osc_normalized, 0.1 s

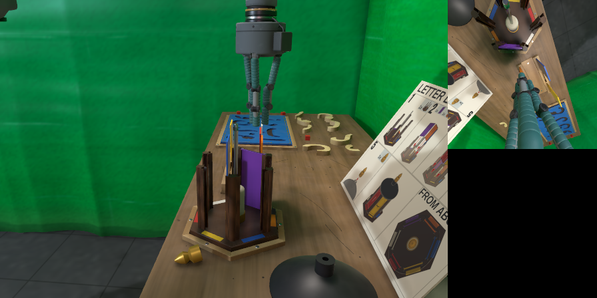R 534 -390 190, -3 0 -100, -28 96 0, 16. Base. Camera -200 -404 383, 93 11 -34, 12 -99 0

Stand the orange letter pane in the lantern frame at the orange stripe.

[0.048, -0.005, -0.008, 0.000, -0.011, -0.119, 0.75, 0.000, 0.000, 0.000]
